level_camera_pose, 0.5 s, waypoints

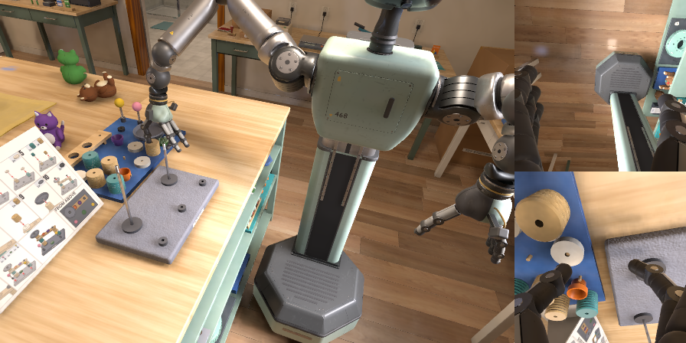R -313 661 953, -8 98 -19, 93 0 -38, 62, tips 0 -41 145, 23 103 129, 0 39 146, -23 100 132. L 473 522 445, 0 100 0, -95 0 31, 126, tips 0 76 145, 23 -74 147, 0 -74 147, -23 -74 147. Base. Camera 1611, 4 63 78, 100 -7 0
R422665488492598481593500462062t500500500i500500500m500500500r500500500 L618631361500600500405500531126t500500500i500500500m500500500r500500500 B500500500

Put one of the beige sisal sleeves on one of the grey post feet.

R413665501498600496578499438062r500503497
